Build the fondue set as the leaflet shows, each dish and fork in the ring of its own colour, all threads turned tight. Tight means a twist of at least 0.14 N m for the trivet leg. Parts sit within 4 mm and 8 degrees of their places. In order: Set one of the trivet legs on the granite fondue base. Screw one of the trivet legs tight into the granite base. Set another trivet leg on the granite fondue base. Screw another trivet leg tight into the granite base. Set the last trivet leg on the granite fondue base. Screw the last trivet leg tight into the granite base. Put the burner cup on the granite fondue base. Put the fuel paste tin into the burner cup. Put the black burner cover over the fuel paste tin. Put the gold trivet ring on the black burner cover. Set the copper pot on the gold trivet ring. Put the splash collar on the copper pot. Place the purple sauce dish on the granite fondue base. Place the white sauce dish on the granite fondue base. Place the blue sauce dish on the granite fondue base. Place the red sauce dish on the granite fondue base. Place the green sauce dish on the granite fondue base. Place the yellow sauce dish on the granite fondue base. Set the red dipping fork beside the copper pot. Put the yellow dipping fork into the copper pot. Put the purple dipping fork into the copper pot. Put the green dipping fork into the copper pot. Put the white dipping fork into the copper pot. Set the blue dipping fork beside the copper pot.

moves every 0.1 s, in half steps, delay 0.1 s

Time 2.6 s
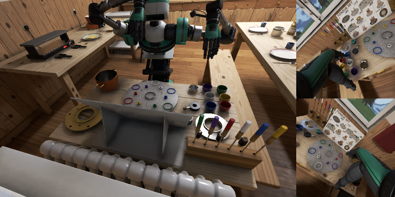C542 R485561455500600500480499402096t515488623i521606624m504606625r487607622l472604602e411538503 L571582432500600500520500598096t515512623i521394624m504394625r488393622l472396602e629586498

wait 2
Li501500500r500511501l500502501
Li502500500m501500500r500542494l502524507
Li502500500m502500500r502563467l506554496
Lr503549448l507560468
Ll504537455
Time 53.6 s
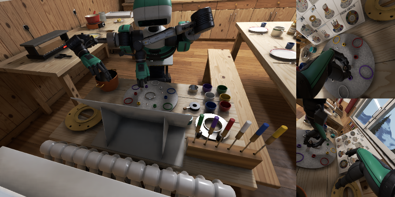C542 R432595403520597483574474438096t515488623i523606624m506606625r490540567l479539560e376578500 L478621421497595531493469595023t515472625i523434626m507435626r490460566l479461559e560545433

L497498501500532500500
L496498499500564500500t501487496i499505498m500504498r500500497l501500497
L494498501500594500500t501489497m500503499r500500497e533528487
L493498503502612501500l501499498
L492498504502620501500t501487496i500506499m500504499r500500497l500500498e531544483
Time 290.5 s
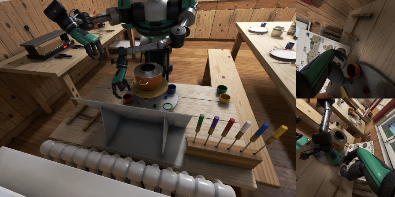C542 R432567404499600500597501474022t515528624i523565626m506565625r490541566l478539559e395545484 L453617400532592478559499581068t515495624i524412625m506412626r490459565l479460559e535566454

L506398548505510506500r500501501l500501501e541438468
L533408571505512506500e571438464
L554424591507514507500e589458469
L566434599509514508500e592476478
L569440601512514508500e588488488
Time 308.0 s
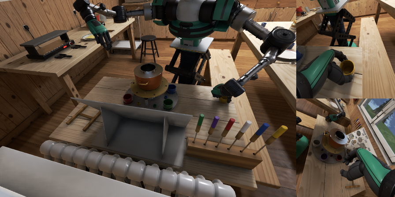C542 R436567436500600500571500430022t515528624i523565626m506565625r490541566l478539559e444545524 L596634392540591511526500404047t515485624i524422625m506423625r490460563l479461557e643568410

L500462500t501485498i499507499m500508499r500500497l500500498
L498440499500496500500t501489499i499505500m500506499l500500498
L498422499500492500500t500492499i499504500m500505499r500499497l500500498
L496400495500484500500t500494500i500503500m500504500l500499498
L493384493500478500500t500495500m500503500l500499499
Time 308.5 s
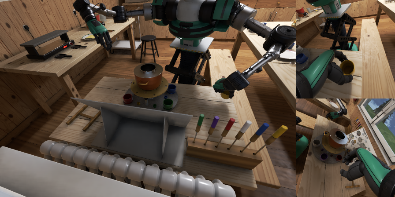C542 R436567436500600500571500430022t515528624i523565626m506565625r490541566l478539559e444545524 L596620392539591512530500405049t515486624i524422626m506422625r490459559l479461553e646563410

L486374488500472500500t501494499m500504499r499499500l500499500e511458498
L479374485501466498500t501491499i499504499m500505498e503452492
L465378476501462498500t501490499i499505499r500499499l500499500e489454485
L451392466503460499500t501488499m500506499l500499499e473462476
L428420453500458500500t501486499i499506500m500507499r500499498
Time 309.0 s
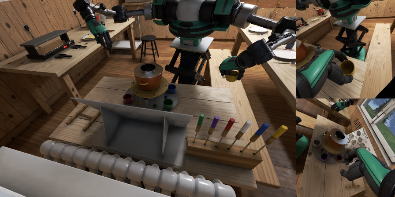C542 R436567436500600500571500430022t515528624i523565626m506565625r490541566l478539559e444545524 L590588388534591522555500417049t516487624i524422625m506423625r490458558l478459553e645552408

L410456441500456500500t501485498
L399498435500456500500t500486498l500500499
L398530437500454500500t500488499i500505499m500506499
L397550442497452501500t500491499i500504499m500505499
L397556449497452501500t500493499m500504499
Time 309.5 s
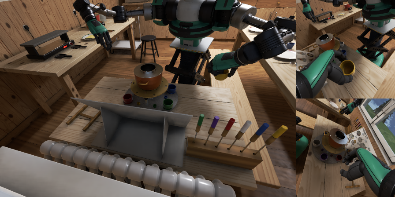C542 R436567436500600500571500430022t515528624i523565626m506565625r490541566l478539559e444545524 L566584374523591535583500445049t516486625i524422625m506423625r490457556l478459551e627554400

L394560456497452501500r500500501l501500501e446516490
L392562467497452501500m500505499e451516493
L390562476497452501500t501489499i499504500m500506499
L389562485496452502500t501488499i499505500r500500499
L387562495496454502500t501487499l500500499
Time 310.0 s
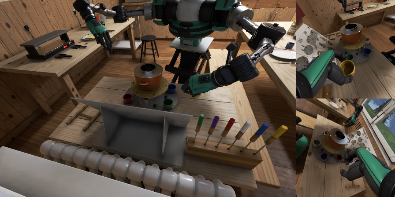C542 R436567436500600500571500430022t515528624i523565626m506565625r490541566l478539559e444545524 L537598365507591542599500484049t516487624i524422625m506423625r490457557l478459552e614559398

L384560503497456501500t501488499
L386560511497458501500t500490499r500499499
L385560518497460501500t500491499i500504499m500505498e458520505
L387558524496462502500t500492500m500504499e452518506
L387556524496466502500t500493499r500500501l500500501e439518511
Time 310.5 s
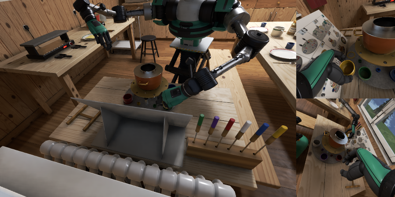C542 R436567436500600500571500430022t515528624i523565626m506565625r490541566l478539559e444545524 L510612366493591541598499519049t516486624i524422626m506423625r490457556l478459551e604564399

L397552524497472501500t500491499i499504500m500505499
L408546522497478501500t501488499i499505500m500506499
L433536517497484501500t501487499m500507499r500500499l501500500
L456524511
L479514505499496502500t500489498m500506498l500500499
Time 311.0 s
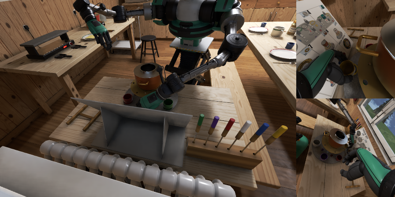C542 R436567436500600500571500430022t515528624i523565626m506565625r490541566l478539559e444545524 L484624371484591538591499541049t516486625i524422626m506423625r490457556l478458552e586568404

L491506503499498502500t500491499i499504500m500505499
Lt500492499m500504499
Lr499500501l501500501
hold
Lt500493500i500504499
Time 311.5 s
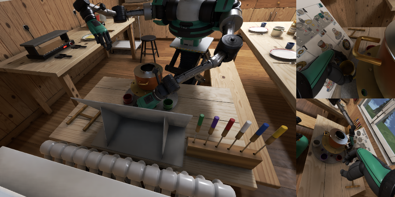C542 R436567436500600500571500430022t515528624i523565626m506565625r490541566l478539559e444545524 L482625371483591537591500542049t516486624i523422626m506423625r490457556l478458551e585568404

hold
Lt500492499
L502500501t501489499i499504500m500506499
L504508508497500501500t501488499i499505500
L506518516496500499500r500500499l500500499
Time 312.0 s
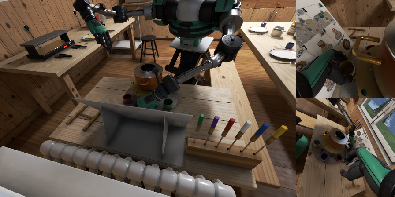C542 R436567436500600500571500430022t515528624i523565626m506565625r490541566l478539559e444545524 L482625371483591537591500542049t516486624i524422626m506423625r489457557l478458552e586569404

L504520515496500499500
L501516506t500490499i500505499m500505499
L500510500t500492499i500503499m500504499
L502506501l500500501
Li499504500r500500501
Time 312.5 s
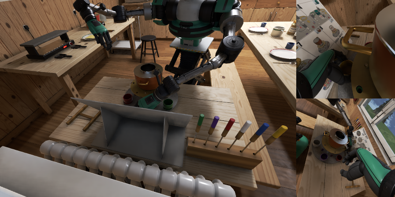C542 R436567436500600500571500430022t515528624i523565626m506565625r490541566l478539559e444545524 L483629373483592534591501542049t517486624i524422625m506423625r490457556l478458551e587570404

Lt499489499i499506500m500506499
L500504500t498488498i499507499m500507498r500500499l501500500
Lt498488499l501500499
Lt498489499
Li500505500m500506499
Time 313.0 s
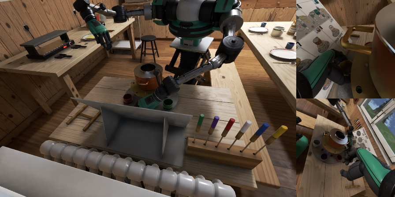C542 R436567436500600500571500430022t515528624i523565626m506565625r490541566l478539559e444545524 L483629373483592534591501542049t516486624i524422625m506423625r490457556l478458551e587570404

L503502499
L502496501
L502488501
L500482500t499490499m500506499
L500478500t500491499i499504499m500505499
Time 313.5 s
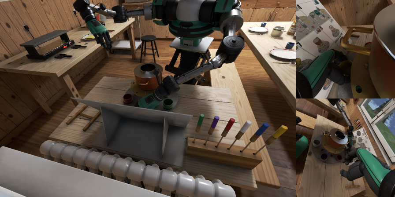C542 R436567436500600500571500430022t515528624i523565626m506565625r490541566l478539559e444545524 L483628374483592534591501542049t515486624i524422626m506423625r490457556l478458551e587570404

Lt501492499i499503499m500504499
L500494500r500500501l500500501
L500498500m500505499
Lt501489499i499505500m500506499
Lt501487499m500507499
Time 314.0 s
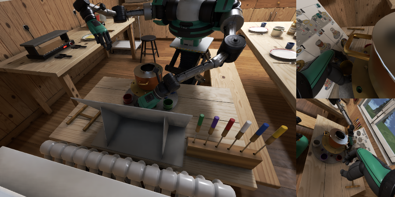C542 R436567436500600500571500430022t515528624i523565626m506565625r490541566l478539559e444545524 L483626373483592535591501542049t515486624i524422625m507423625r490457557l478459552e588569403

Li500506500r500499499l501500499
Lt500488499
Lt500490499i500505499m500505498
L500500500t500492499i499503499m500504499
L499506502496500499500t500493499i499502499m500503499r500501501l500500501
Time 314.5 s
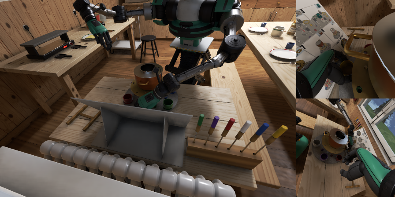C542 R436567436500600500571500430022t515528624i523565626m506565625r490541566l478539559e444545524 L483626373483592534591501542049t515486624i524422625m507423625r490457556l478459551e588569404

L498514503492500502500i499503500m500505499e501498498
L499520502493500500500t501489499i499505500m500506499
L500518500t501487499i499506500m499507499
L500514500r500499499
L500504500499500502500m500507498l500500499
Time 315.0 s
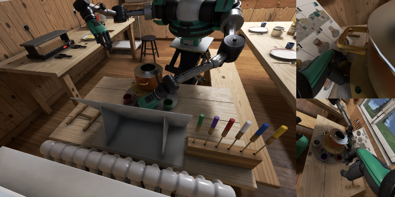C542 R436567436500600500571500430022t515528624i523565626m506565625r490541566l478539559e444545524 L483630374483594531591502542049t515486624i523422626m506423625r490458557l478459552e587569404

Lt501489499i500505499m500505498
Lt500491499i500504499m500505499
Lt500492499m500504499
Lt500491499m500505499
L500500500t500489499m500506499
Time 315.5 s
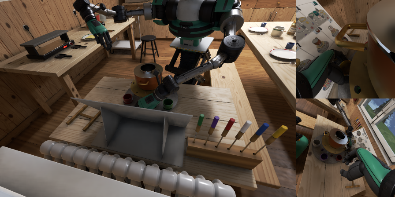C542 R436567436500600500571500430022t515528624i523565626m506565625r490541566l478539559e444545524 L483630373483594530591503542049t516486624i524422625m506423625r490457556l478459551e588570404

Lt500488499i499505500
Lt500491499i500504500m500505499
Lt500497500i500501500m500502500
Lt500501500i500499500m500499500
Lt500502500m500499500
Lt500502500i500498500m500498500
Lt500502500i500497500m500497500
Lt500505500i500494500m500493500r500501501l500501501
Lt499505500i500494500m500493500r500500503
Lt499503500r500502506l501502505
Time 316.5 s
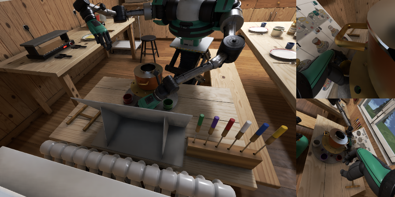C542 R436567436500600500571500430022t515528624i523565626m506565625r490541566l478539559e444545524 L483630373483594530591503542058t516490624i524417625m506418625r490457556l478459551e587570404

Lr500501503l501501504
R501500498 L501498498r500503504l501502504
R498500489497502498500 L503484495r500501505l501500504
R494500474495502494500 L510466490
R488500453489506488500 L525452485498496499500r500500502l500500502
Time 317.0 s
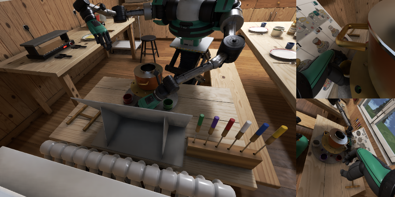C542 R436567435500600499571499429022t515528624i523565626m506565625r490541566l478539559e444545523 L483629373483594530591503542065t515493624i524414625m506413625r490460563l479462557e588569404

R484502438482508483500 L544444482498494499500t500497500i500503500m500503500r500500501l500500501
R483504433479510481500 L571434478498488496500t500492500i500508500m500508500
R484504435480510484500 L589426476496484495500t500488500i500512500m500512500e598450477
R489502449484508489500 L601424477495480494500t500489500i500512500m500512500
R492500466490504493500 L602424475493476493500t500490500i500512500m500512500
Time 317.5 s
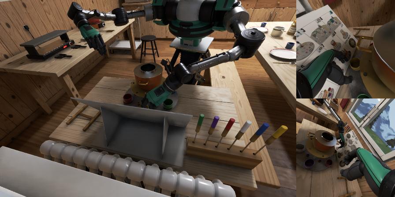C542 R433567419514598485564479426022t515528624i523565626m506565625r490541566l478539559e447547512 L496614368482595526587503549050t515486625i524421625m506421625r490460566l479461559e604561398

R495498482 L600422471494474491500t500491500i500505500m500505500
L596420466494472491500t500497500i500505500m500505500
R500500500499502502500 L592420458492470490500t500496500
L584418451493470488500t500497499i500503499m500503499e548460511
L578418439495470487500t501486496i499507498m500507497r500500498l500500498e529460508
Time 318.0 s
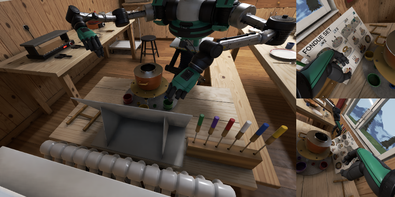C542 R432567414517597480562474426022t515528624i523565626m506565625r490541566l478539559e448548508 L524592358484598514571501571026t515475625i524434626m506433626r490460566l479461559e629548400

L571418432495470487500t500498500i500501500m500501500r499500500l501500500
L565420423495468487500t500493498i499504499m500504499r500500498l500500499
L558420416495470487500t499505502i500497501m500497502r500500501l500500501
L548420409495470487500m500497501
L541424405496472488500
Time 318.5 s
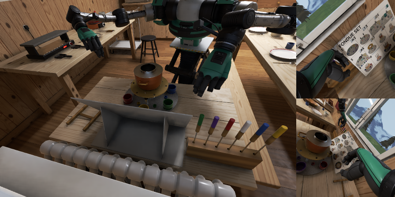C542 R432567414516597480562474426022t515528624i523565626m506565625r490541566l478539559e448548508 L542572339492599507549498587017t515469624i523437625m506436625r490460565l478461559e628540400

L541436397496474488500e439464490
L542454396497476491500t500501500e434466491
L537496411497480491500
L528536434496486492500
L514552461496490495500
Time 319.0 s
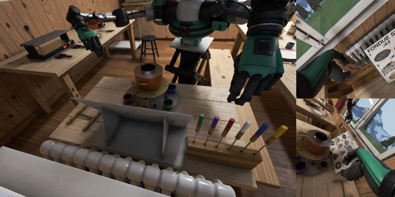C542 R432567414516597480562474426022t515528624i523565626m506565625r490541566l478539559e448548508 L551561316498600504531496595023t515472624i523435625m506434625r490460566l478461559e615534398

L506542485
L499524497498498499500
hold
R500498500 L499502502
hold
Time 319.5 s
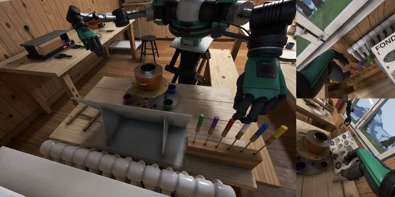C542 R432567414516597480562474426022t515528624i523565626m506565625r490541566l478539559e448548508 L553570311501600503526497596023t515472624i523435625m506434625r490460566l478461559e613537397

hold
hold
hold
L497510501
L496526499
L496540499
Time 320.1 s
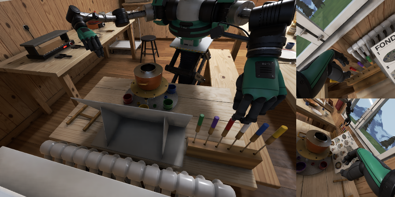C542 R432567414517597480562474426022t515528624i523565626m506565625r490541566l478539559e448548508 L553571311501600503526497596023t515472624i523435625m506434625r490460566l478461559e613538397

L497544501t500498500i500502500m500503500
L499540502t500497500i500501500m500502500r500500499
L502530501t500498500i500502500m500502500r500500501
L502516501t500495500i500505500m500505500r500500501
Lr500500501
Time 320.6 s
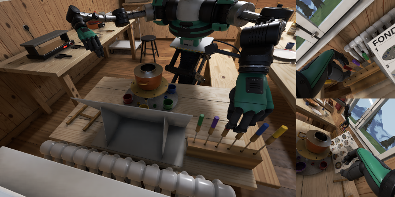C542 R432567414517597480562474426022t515528624i523565626m506565625r490541566l478539559e448548508 L552581311501600503526497596018t515469624i523437625m506436625r490460566l478461559e614542397

Lt500496500i500505500m500505500
Lt500496500i500505500m500505500r500500499
Lt500496500i500505500m500505500
Lt500499500i500506500m500506500
Lt500496499i500502499m500502499
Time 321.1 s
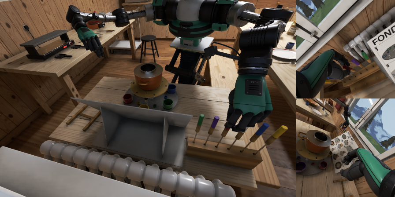C542 R431567414517597480562474426022t515528624i523565626m506565625r490541566l478539559e448548508 L552581311501600503526497596007t515465625i524443626m506443626r490460566l478461559e614542397

L500496500i500500499r500500498l501500499
L500482500l501499498
L500462500m500501499r500499498
L500444500
L500436500501498498500e483468500
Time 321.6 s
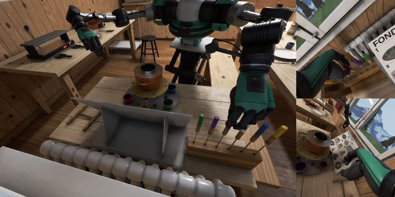C542 R431567414517597480562474426022t515528624i523565626m506565625r490541566l478539559e448548508 L552578311501600503526497596006t515464625i524443625m506443626r490460564l479460558e614541397

L499430497e479464505
L498428499
L500414507500504500500
L501408520500506500500
L501404552500510500500
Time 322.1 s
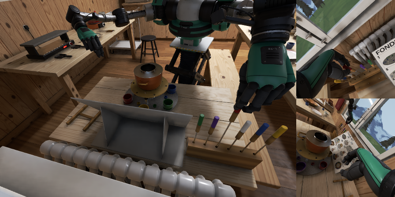C542 R431567414517597480562474426022t515528624i523565626m506565625r490541566l478539559e448548508 L552557312501600503527496596006t515464625i524443625m506443626r490459564l479460557e609531398

L501414588498512499500
L502434613500514500500e581486512
L502452628500514500500e579494515
L503462633503516499500e570494519
L502462635503518499500
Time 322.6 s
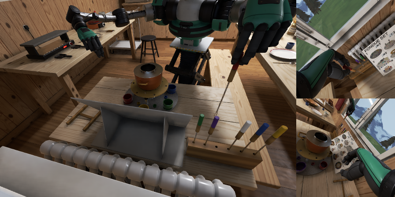C542 R432567414517597480562474426022t515528624i523565626m506565625r490541566l478539559e448548508 L552540334501600502536498593006t515464625i524443625m506443626r490459564l479460557e623528400

L502462635503520499500
L500462634502520501500
L496460633502520501500
L490460631503522499500
L473458627503522499500e492474504
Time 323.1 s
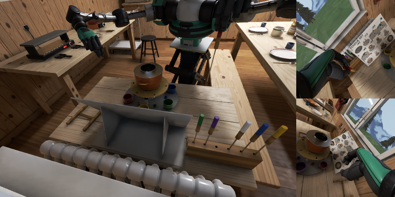C542 R432567414517597480562474426022t515528624i523565626m506565625r490541566l478539559e448548508 L552529371501600500553499585006t515464625i524443625m506443626r490459564l479460557e635526405

L453456621503524499500e473462501
L431452608503524499500
L411454591503524499500
L393456572502522501500
L382458555502524501500
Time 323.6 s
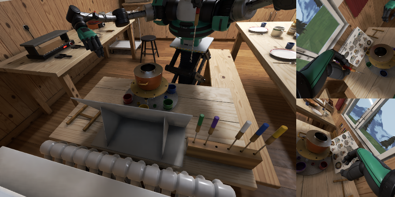C542 R432567414516597480562474426022t515528624i523565626m506565625r490541566l478539559e448548508 L539519397502600501568498574006t515464625i524443625m506443626r490459564l479460557e625518404

L375460541501524503500e393456511
L372462531499522502500
L372462524499522502500
L370466523499522502500
L369474522501522503500
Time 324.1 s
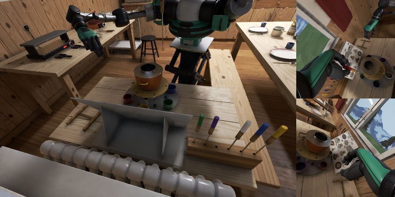C542 R432567414516597480562474426022t515528624i523565626m506565625r490541566l478539559e448548508 L504507408502600501583498556006t515464625i524443625m506443626r490459564l479460557e590506411

L369488522498520503500e389484560
L374518521498520503500e402500554
L385550518498518503500e418520541
L412586512499518504500t501497499r500500499l500500499e451542505
L441614508499516504500e483558471
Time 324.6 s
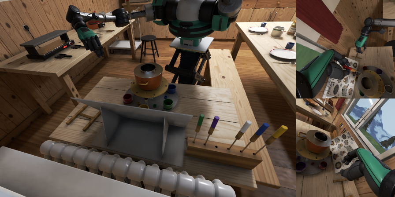C542 R431567414516597480562474426022t515528624i523565626m506565625r490541566l478539559e448548508 L472511414502600500591498541006t515464625i524443625m506443626r490459564l479460557e566508422

L472630502499516504500e513568446
L491634499499514502500e524570444
L500626500502512501500e526564452
Re499496502 L502612501502510501500e523554463
L502582501500508500500
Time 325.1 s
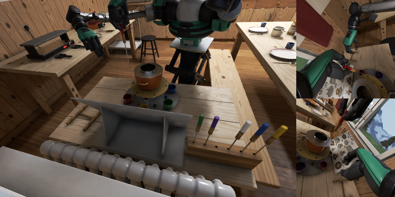C542 R432567414517597480562474426022t515528624i523565626m506565625r490541566l478539559e448548508 L466544414501600500596499529006t516464624i524443626m506443626r490459563l479460557e570524410

L502552501
L502528501500502500500
hold
hold
hold
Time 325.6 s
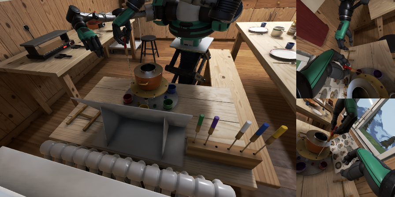C542 R432567414517597480562474426022t515528624i523565626m506565625r490541566l478539559e448547508 L466554414500600500597500526006t516464624i524443626m506443626r490459563l479460557e571527409

hold
L509506501501500503500
L513514502499500504500
L514520500
L509520501499500502500
